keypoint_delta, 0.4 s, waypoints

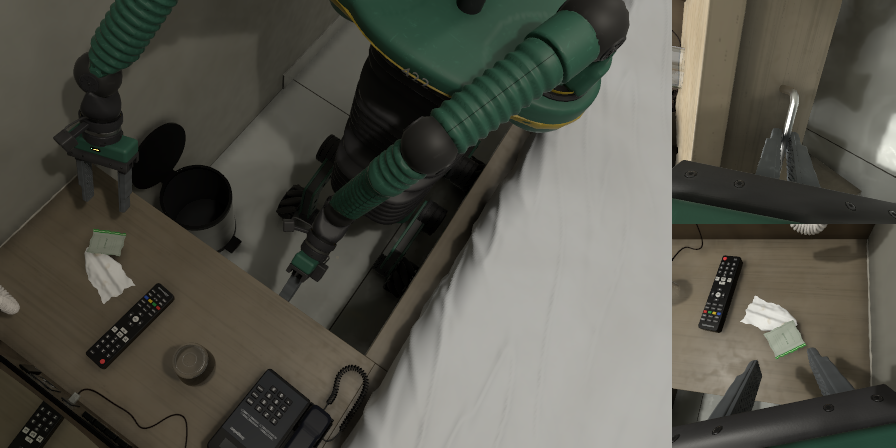R -328 949 427, -12 89 -44, -96 0 27, 62. L 19 1153 278, -45 60 -66, 33 80 50, 10. Base. Camera 1192, 12 92 38, 99 -13 0

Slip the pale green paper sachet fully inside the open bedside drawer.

R490533476475499507529499489 L541495562503502502508519511
